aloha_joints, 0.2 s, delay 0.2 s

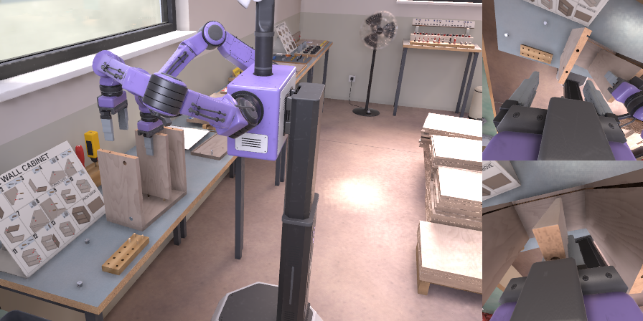R joints 133 -15 43 86 -12 -61 85, 444 83 1024, 0 0 -100, -17 -99 0, 22. L joints 144 58 49 109 82 108 -170, 459 283 1172, 0 -1 -100, 7 -100 1, 89. Torso joints 830. Base. Camera -256 1405 1663, 24 -88 -42, -96 -27 1
[2.511, 1.020, 0.856, 1.902, 1.430, 1.884, -2.966, 0.95, 2.320, -0.264, 0.755, 1.504, -0.203, -1.064, 1.480, 0.24, 0.830, 0.000, 0.000, 0.000]

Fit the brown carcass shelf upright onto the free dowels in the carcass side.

[2.510, 1.019, 0.856, 1.900, 1.430, 1.884, -2.968, 0.95, 2.275, -0.246, 0.778, 1.502, -0.276, -1.067, 1.522, 0.00, 0.830, 0.000, 0.000, 0.000]
